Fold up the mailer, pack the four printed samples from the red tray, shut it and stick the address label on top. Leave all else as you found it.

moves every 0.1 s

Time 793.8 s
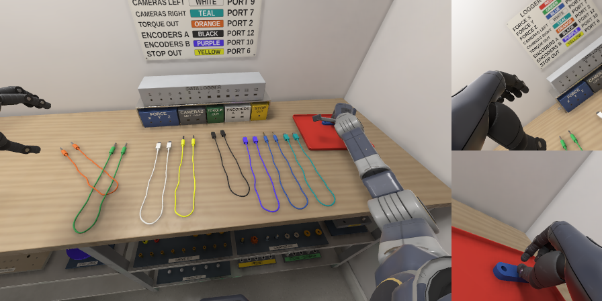C544 R623612422525580555533440572000t515538624i516558625m506544575r490541566l479539559e597592296 L402552326506576564493565424079t515501624i521406626m504406625r487406622l473406607e380565205 E495544

R486502487e504510488
R485502487t500491502
R485502487
R485503487t500490502
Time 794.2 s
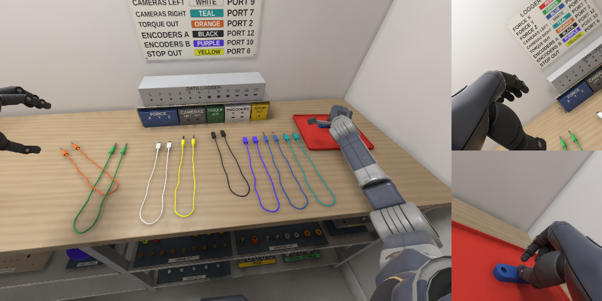C544 R617612417525580555533439572000t515537624i516558625m506544575r490541566l479539559e599597291 L402552326506576564493565424079t515501624i521406626m504406625r487406622l473406607e380565205 E495544

R486503487
R486503487
R486503488
R491503492t501490502
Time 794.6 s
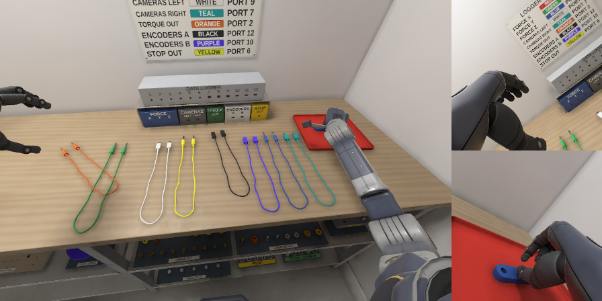C544 R609611411525579555533439572000t514536624i516558625m506544575r490541566l479539559e598601287 L402552326506576564493565424079t515501624i521406626m504406625r487406622l473406607e380565205 E495544

hold
hold
hold
R500496499498499500500t501483501i499507500
